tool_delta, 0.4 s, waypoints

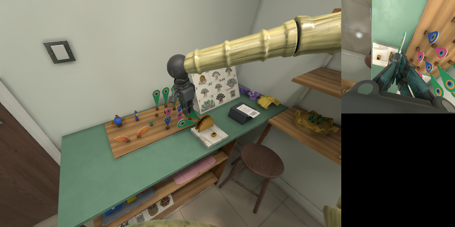R 84 407 533, 24 96 13, -49 1 87, 2. Base. Head 0 39. Camera 596, 0 63 78, 100 0 0

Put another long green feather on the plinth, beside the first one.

R499500502500500500510 B500500499
